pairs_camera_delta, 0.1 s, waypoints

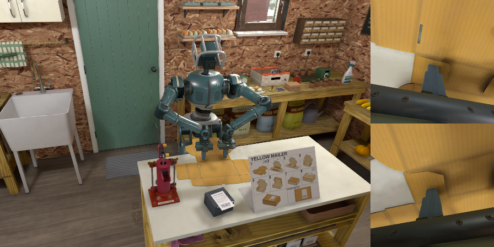R 122 231 1752, -2 87 49, 99 -5 14, 0. L 272 223 1776, -2 87 49, -99 6 -14, 0. Base. Camera 1090, 3 -87 -50

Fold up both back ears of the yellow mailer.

R: position x=+1 y=+3 z=+2 rotation rx=+0.2 ry=+0.0 rz=-0.2 | L: position x=-1 y=+3 z=+1 rotation rx=+0.3 ry=+0.0 rz=+0.3 | base forward=+0 left=+1 turn_left=+0.0
